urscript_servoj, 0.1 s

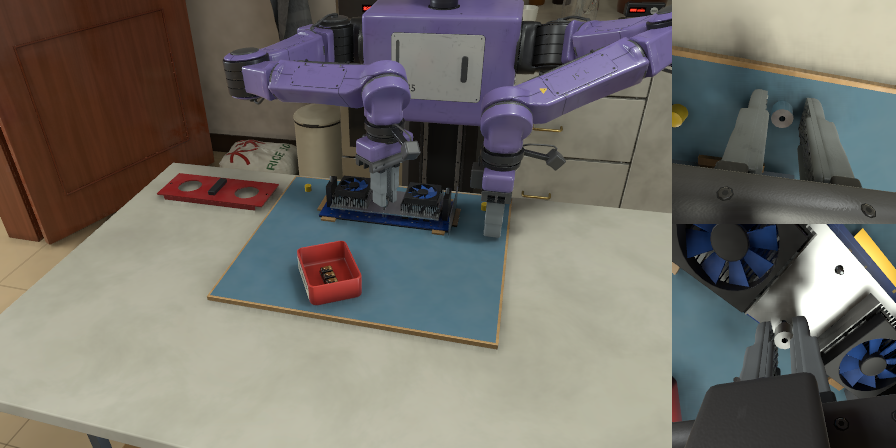R joints 91 26 95 99 -49 -118 -120, 468 -37 59, 0 0 -100, -79 61 0, 15. L joints 118 43 59 109 -48 -88 -6, 474 164 28, 0 0 -100, 100 0 0, 27. Torso joints 633. Base. Camera 1385 177 610, -79 -27 -54, -29 95 -5
servoj([1.5885, 0.4512, 1.6598, 1.7264, -0.8512, -2.0526, -2.0930]) # right
rq_move(215) # right
servoj([2.0581, 0.7502, 1.0357, 1.9042, -0.8422, -1.5294, -0.1045]) # left
rq_move(182) # left
set_torso([0.633])
set_base([0.000, 0.000, 0.0000])

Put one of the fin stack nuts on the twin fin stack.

servoj([1.5772, 0.4552, 1.6561, 1.7329, -0.8679, -2.0408, -2.0982]) # right
rq_move(255) # right
servoj([2.0573, 0.7524, 1.0339, 1.9088, -0.8473, -1.5254, -0.1033]) # left
set_base([0.000, 0.000, -0.0002])
